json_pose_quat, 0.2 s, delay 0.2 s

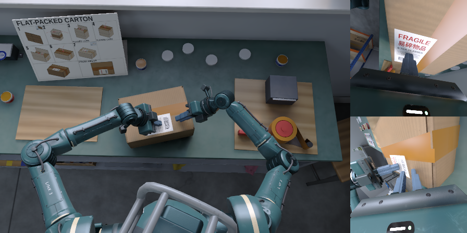R 467 -93 142, -6 77 -63, 6 -63 -77, 16. L 461 -4 130, 4 -48 -88, 100 9 0, 0. Base. Camera 122 -32 1265, 30 -4 -95, -12 -99 0
{"right": {"position": [0.467, -0.093, 0.142], "rotation": [0.427, -0.903, -0.038, 0.014], "gripper": 0.016}, "left": {"position": [0.461, -0.004, 0.130], "rotation": [0.183, 0.653, 0.715, -0.169], "gripper": 0.000}, "base": [0.000, 0.000, 0.000]}

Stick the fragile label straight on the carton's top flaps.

{"right": {"position": [0.474, -0.165, 0.191], "rotation": [0.425, -0.904, -0.039, 0.014]}, "left": {"position": [0.461, -0.006, 0.131]}, "base": [0.000, 0.000, 0.001]}
